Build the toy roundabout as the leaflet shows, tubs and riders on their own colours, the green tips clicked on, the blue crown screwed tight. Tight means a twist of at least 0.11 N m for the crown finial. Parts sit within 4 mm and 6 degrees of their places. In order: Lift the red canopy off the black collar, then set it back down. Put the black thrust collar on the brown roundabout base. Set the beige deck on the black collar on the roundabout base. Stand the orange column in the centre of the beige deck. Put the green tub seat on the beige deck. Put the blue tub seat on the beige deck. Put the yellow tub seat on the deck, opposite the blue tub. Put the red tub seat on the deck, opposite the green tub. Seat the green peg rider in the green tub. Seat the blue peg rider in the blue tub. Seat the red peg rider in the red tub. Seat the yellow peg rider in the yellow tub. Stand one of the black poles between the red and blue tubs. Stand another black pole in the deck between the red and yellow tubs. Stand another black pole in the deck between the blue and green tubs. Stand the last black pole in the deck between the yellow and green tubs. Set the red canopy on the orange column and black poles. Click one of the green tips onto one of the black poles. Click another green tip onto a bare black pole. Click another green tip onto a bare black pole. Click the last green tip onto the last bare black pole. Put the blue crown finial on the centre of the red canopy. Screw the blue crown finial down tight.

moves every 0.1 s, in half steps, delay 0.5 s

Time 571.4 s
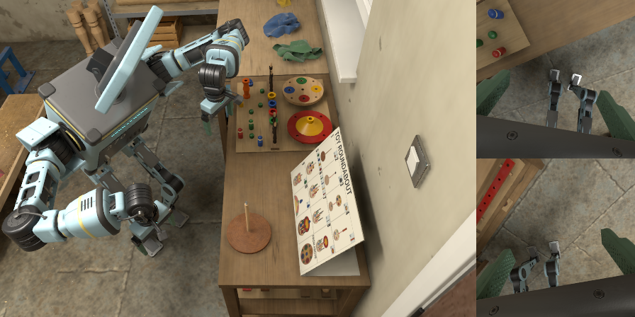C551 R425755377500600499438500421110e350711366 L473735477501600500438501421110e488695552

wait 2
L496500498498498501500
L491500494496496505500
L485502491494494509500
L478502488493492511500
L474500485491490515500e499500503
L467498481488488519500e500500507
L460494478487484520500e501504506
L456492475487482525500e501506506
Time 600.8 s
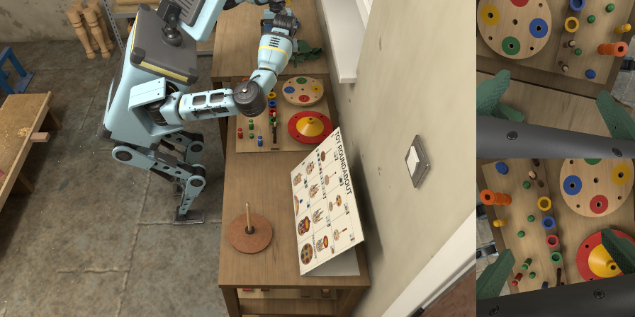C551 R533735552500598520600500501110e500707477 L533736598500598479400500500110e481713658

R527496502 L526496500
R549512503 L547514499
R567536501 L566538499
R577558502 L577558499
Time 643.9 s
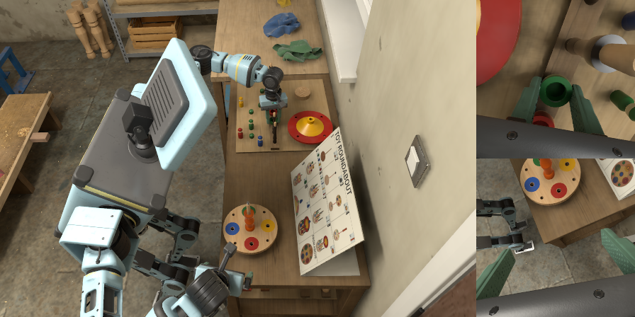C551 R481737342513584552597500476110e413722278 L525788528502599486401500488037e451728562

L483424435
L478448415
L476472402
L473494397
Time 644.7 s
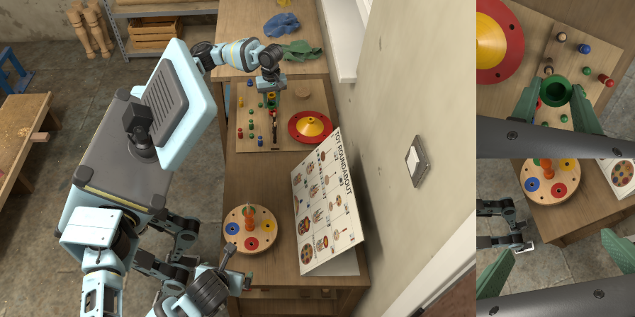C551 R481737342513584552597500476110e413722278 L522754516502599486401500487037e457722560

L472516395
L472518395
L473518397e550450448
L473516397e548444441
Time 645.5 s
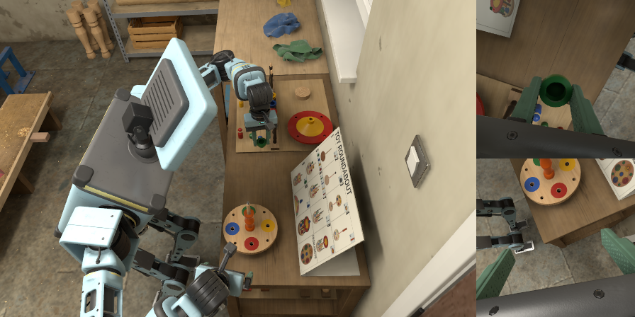C551 R481737342513584552597500476110e413722278 L509758467502599487401500487037e479724543

L473530401
L476544409
L480554423
L488554451
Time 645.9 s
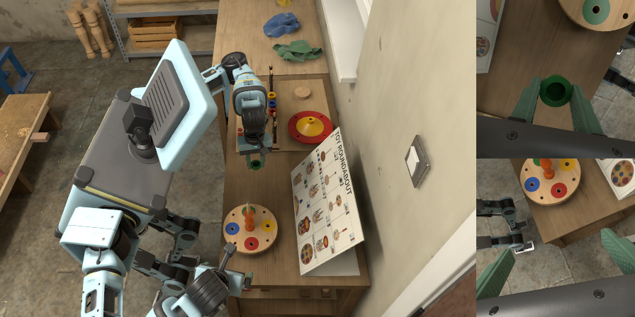C551 R481737342513584552597500476110e414722279 L503761444502599487401500487037e490716527

L493546478
L499526494
L500508500
L500500500
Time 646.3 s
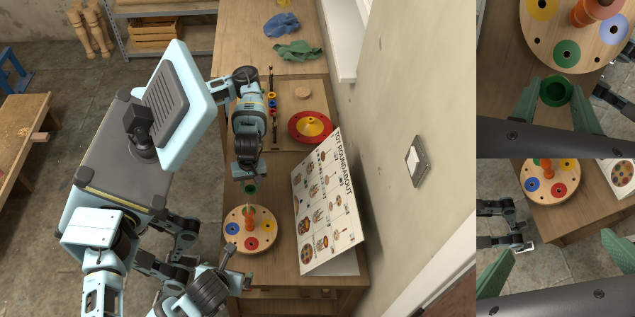C551 R481737342513584552597500476110e414722279 L497768422502599487401500487037e499718507

hold
L500502500
L500508500e500498500
L500516500e500502500
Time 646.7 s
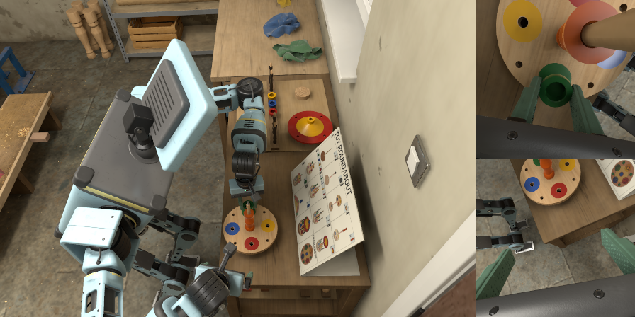C551 R481737342513584552597500476110e414722279 L495778415502599486401500487037e501723500

L500516500e500506504
L500516500
L500516500
L500518500
L500512500
hold
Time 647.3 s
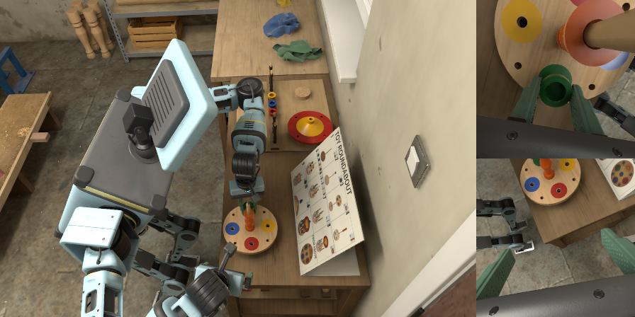C551 R481737342513584553597500476110e413722279 L495780415502599486401500487037e501723500

hold
L500500500500500500518
hold
hold
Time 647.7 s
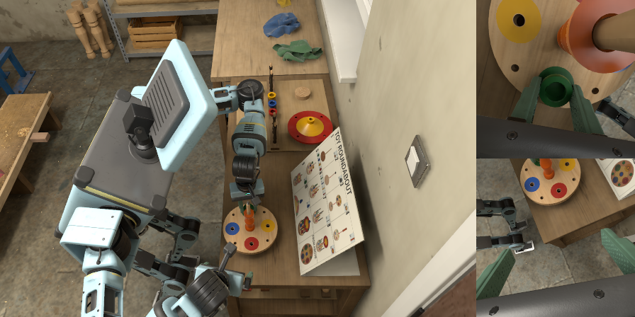C551 R481737342513584553597500476110e414722279 L495784415502599486401500487037e501725500

hold
L500490500
L500472500
L500460512
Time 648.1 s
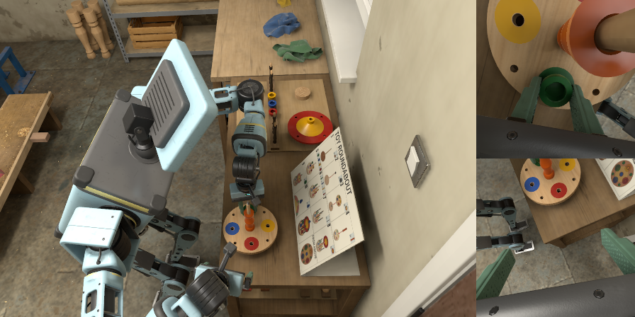C551 R481737342513584553597500476110e414722279 L495784415502599486401500488041e501725500

L499458532500502500500
L499464559500506500500
L498474584500510500500e474486590
L496486599500514500500e463492599
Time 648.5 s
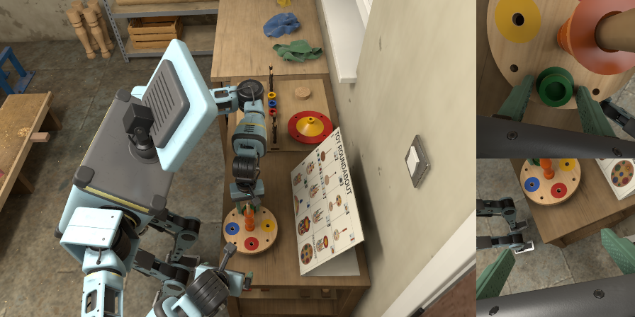C551 R481737342513584553597500476110e414722279 L495783415502599486401500487055e501725500

L496494604500516500500e453500602
L496498606501518502500e444506603
L496500606501518502500e437510599
Re499496498 L496500604500518500500e427508595
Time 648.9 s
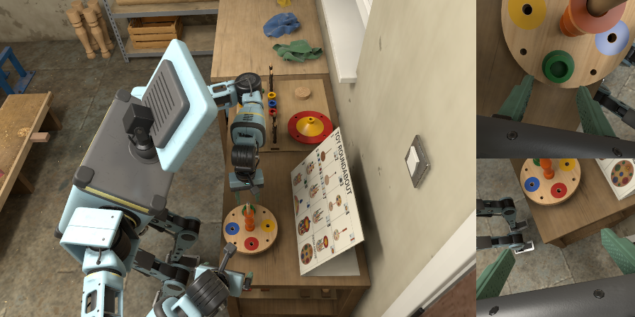C551 R481737342513584553597500476110e413722279 L495775422502599486401500490055e499721507

L496502604500518500500e420508588
L499502604501518502500e416508581
L505504606501516502500e415508567
L513500603502516499500
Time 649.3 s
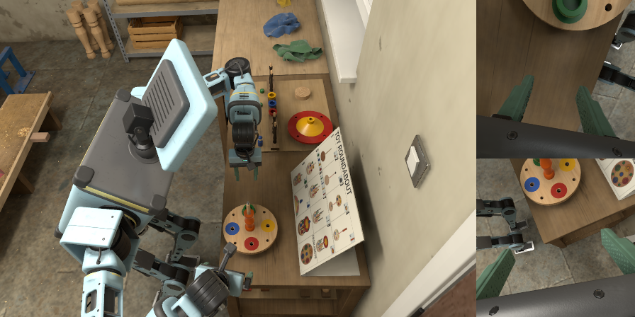C551 R481737342513584553597500476110e413722279 L495773442500599485400500500055e489721530

L514502602502518499500
L519502602500518500500
L526502602500518500500
L532502600502518499500
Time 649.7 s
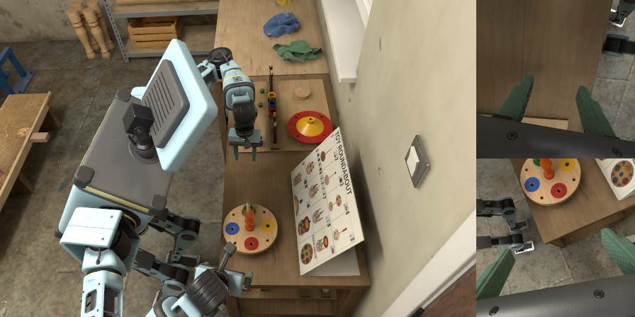C551 R481737342513584553597500476110e413722278 L494773465498599485401500514055e472723550

L535502598502518499500
L539502596500518500500
L543502596500518500500
L545502595502518499500
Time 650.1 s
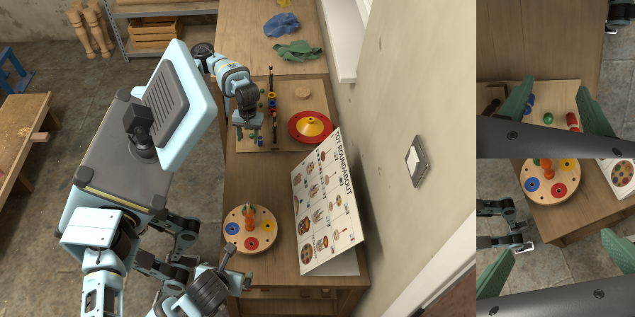C551 R481737342513584553597500476110e413722278 L498773491496599486404500528055e454725561

L545502595502518499500
L547502593502518499500
L547506593502518499500
L547514591502516499500
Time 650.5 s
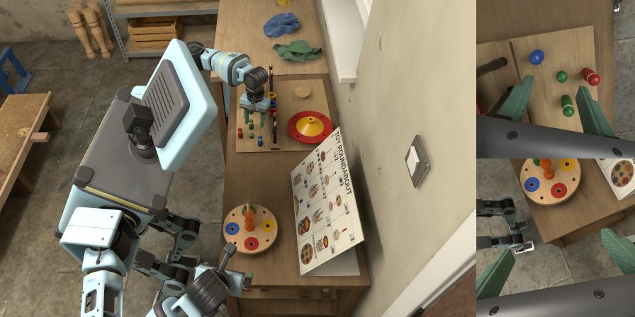C551 R481737342513584553597500476110e413722278 L504774510495599486408500539055e445725565

L544520586502512499500e531498490
L536528569502508499500e527498490
L525532543e521500492
L513526520502502499500
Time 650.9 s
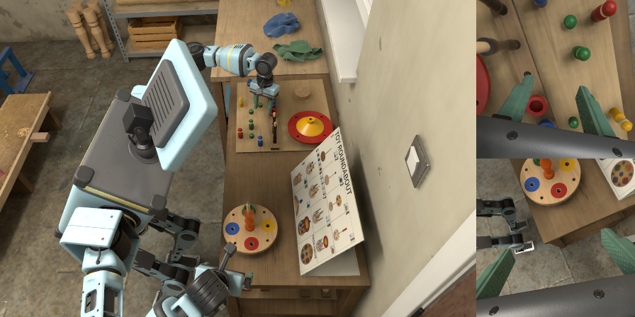C551 R481737342513584553597500476110e413722278 L515774534492599487415500553055e445726564

L506512506
L503504501
hold
hold
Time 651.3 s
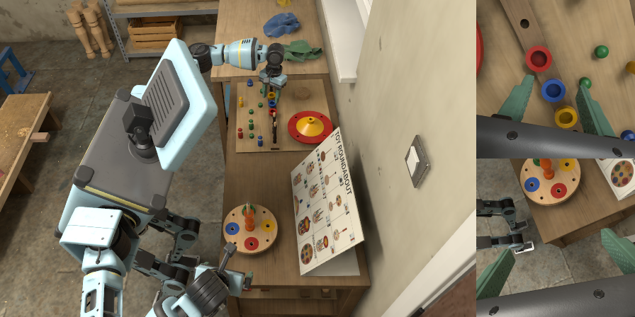C551 R481737342513584552597500476110e413722278 L524778553491599488420500561055e451726562

L499520498
L497538499
L498538501
L500526500
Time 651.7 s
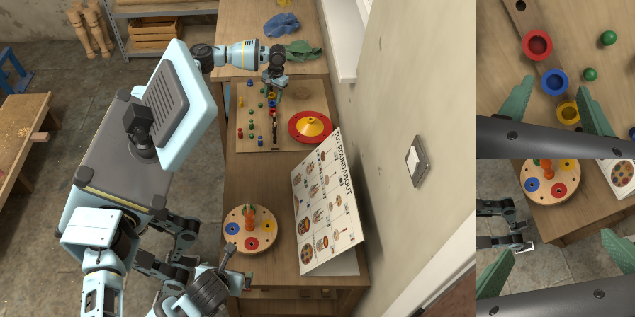C551 R481737342513584553597500476110e413722278 L526782556491599489421500561055e453726562

L499514498
hold
L500500500
L501500502500500500460
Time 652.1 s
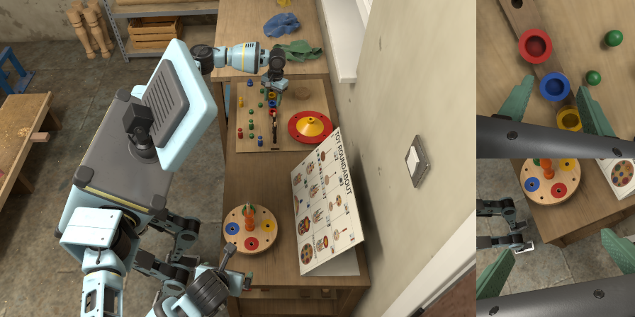C551 R481737342513584553597500476110e413722278 L526787556491599489421500561055e453727562

L500500500500500500460
L500500500500500500460
L500500500500500500461
hold
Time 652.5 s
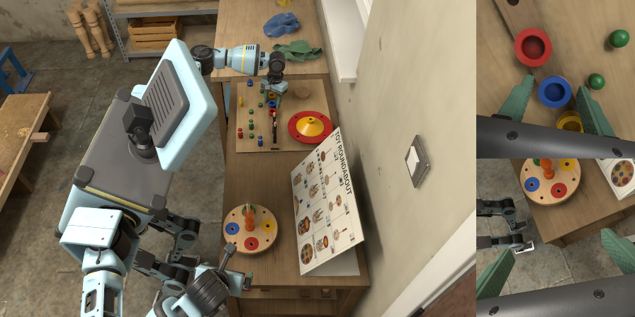C551 R481737342513584553597500476110e413722278 L525790555491599489421500561055e453728562

hold
hold
hold
L500480500
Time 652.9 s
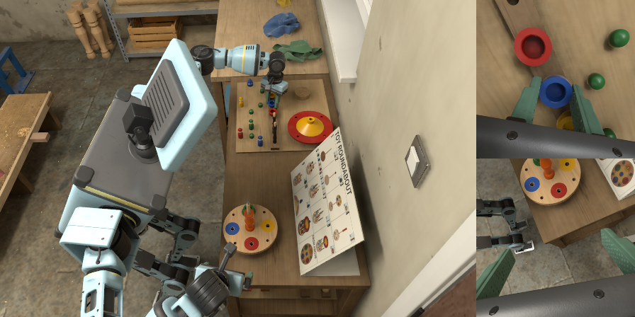C551 R481737342513584553597500476110e413722278 L525790555491599489421500561037e453728562

L500460496
L488452477500496500500
L473456453500492500500
L462466427500482500500
L454478411498472501500
L450486404498464501500
L448490402499458503500
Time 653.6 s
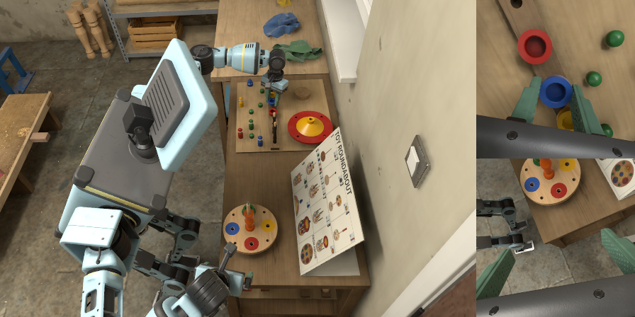C551 R481737342513584553597500476110e413722278 L526785555492599489421500561037e452727562

L448494402499456503500
L448496402498456501500
L450496404500456500500
L451496403500456500500
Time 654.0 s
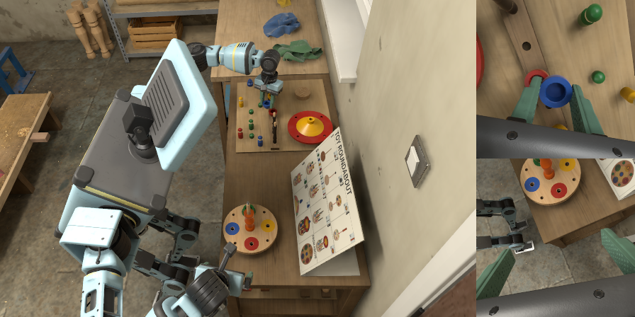C551 R481737342513584553597500476110e413722278 L519778543493599489415500553037e445726564

L452498400498456501500
L456496400498456501500
L461496400498456501500e555494482
L464496397498456501500e570490473
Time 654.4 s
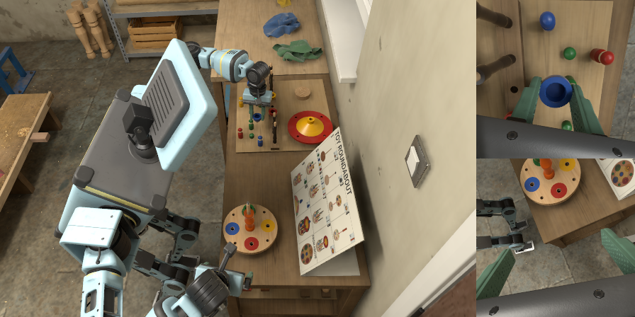C551 R481737342513584553597500476110e413722278 L506776519498599487402500520037e441726566

L468496395500456500500e587488462
L470496396500456500500
L476494394498456501500
L483496393498456501500
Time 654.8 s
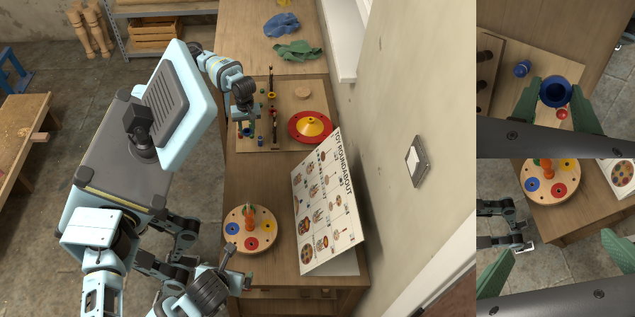C551 R481737342513584553597500476110e413722278 L497775500502599487400501490037e445726565

L488496394500456500500
L491494395500454500500e597484387
L492494392498454501500e584482377
L493496391498456501500e569484369
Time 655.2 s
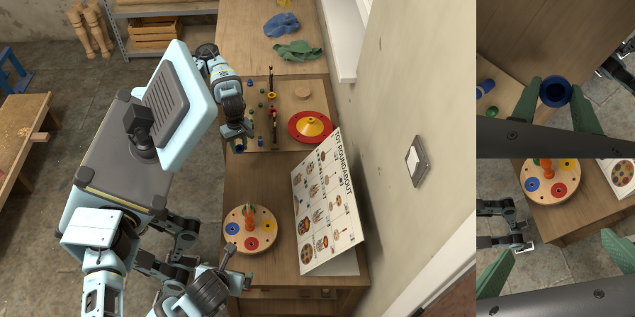C551 R481737342513584552597500476110e413722279 L488774475507599488411501455037e464723556

L494496393499456498500e555482369
L494496393499456498500e541484373
L493498391499458498500
L493502394500460500500
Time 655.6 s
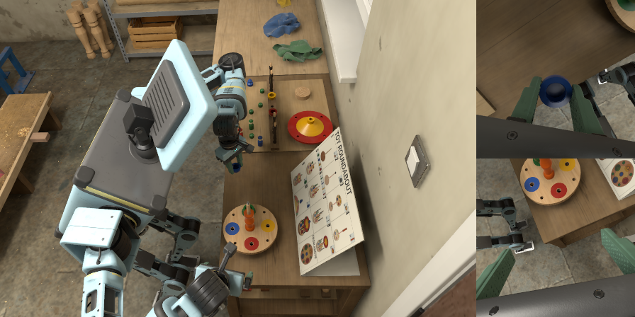C551 R481737342513584552597500476110e414722279 L485773451510599491431501428037e487721533

L494508395498466501500
L494518404497474499500
L495526432499486498500
L497530462
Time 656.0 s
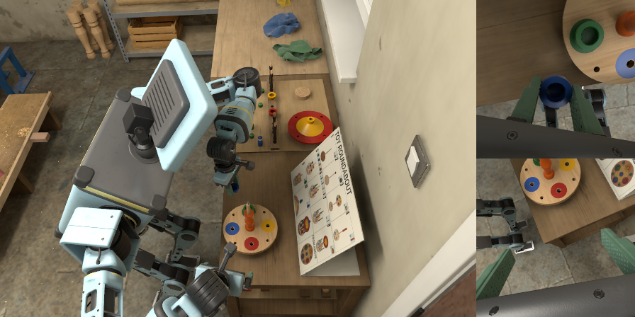C551 R481737342513584552597500476110e413722279 L483772427513599495459501409037e500717504

L499520484498498501500e499506487
L501508497
hold
hold
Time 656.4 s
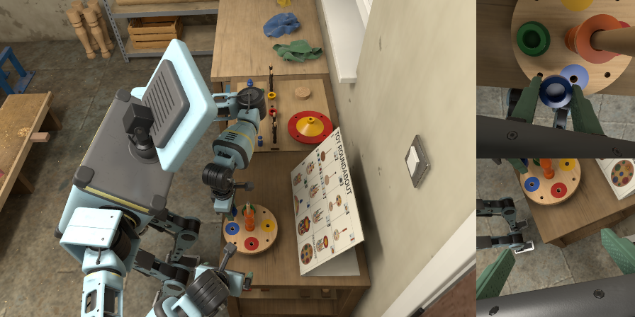C551 R481737342513584552597500476110e413722279 L481774404514599498484501401037e501717478

L500508500499500498500
L499516498496500498500
L499516498
L498514501
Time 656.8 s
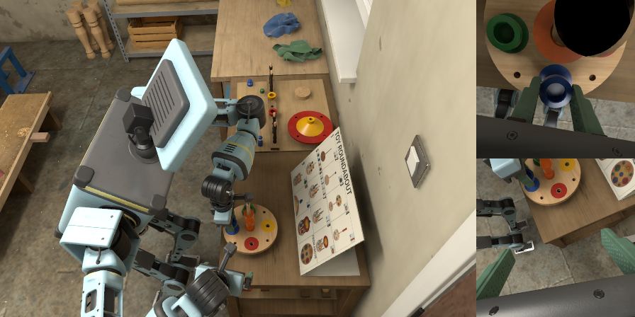C551 R481736342513584552597500476110e413722279 L481778399514599498487500401037e501719472

L498516501
L500518500
L500512500
hold
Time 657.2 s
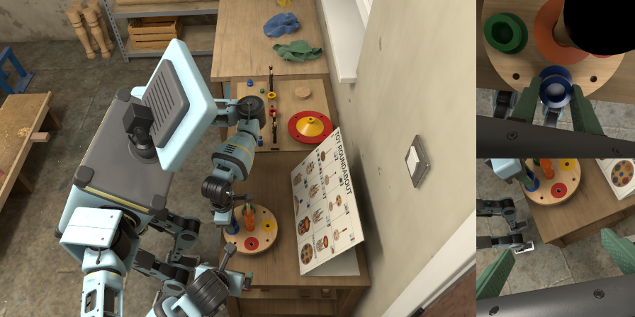C551 R481737342513584553597500476110e413722278 L481780399515599497487499401037e501720472

hold
L500500500500500500518
hold
hold
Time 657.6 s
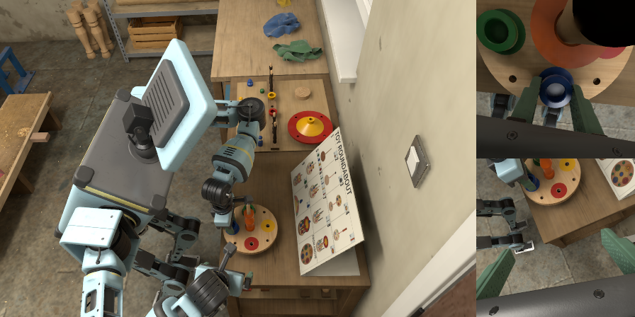C551 R481737342513584553597500476110e413722278 L480784399515599497487499401037e501722473

hold
L500490500
L500470500
L504458514500502500500
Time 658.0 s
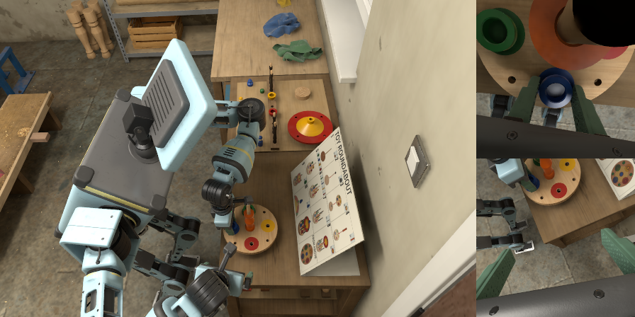C551 R481737342513584553597500476110e413722278 L480784399515599497487499401048e501723472

L511456536
L519462564500506500500
L523474589500510500500e499480597
L526484602501514502500
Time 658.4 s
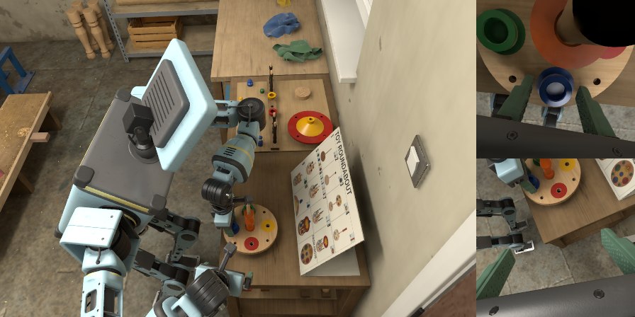C551 R481737342513584553597500476110e413722278 L480783399515599497487499401055e501722473

L526490606502518503500
L526496606502520503500
L526500606502520503500
L525500605502520503500e454508619
